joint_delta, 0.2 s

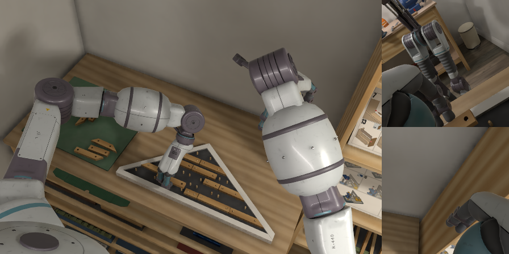R joints 108 16 -60 88 60 -107 60, 716 60 568, 0 0 -100, 100 0 0, 119, tips 21 -14 152, 30 130 154, 6 130 155. L joints 90 57 -96 94 116 -94 -118, 544 325 79, -1 1 -100, 90 44 0, 19, tips 22 -37 153, 34 -77 154, 9 -76 155. Torso joints 555. Base. Camera 54 -342 1391, 41 48 -78, 78 -62 3

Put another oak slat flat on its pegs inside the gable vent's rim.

L499500500500497501494485t500495499i500502500m500503499
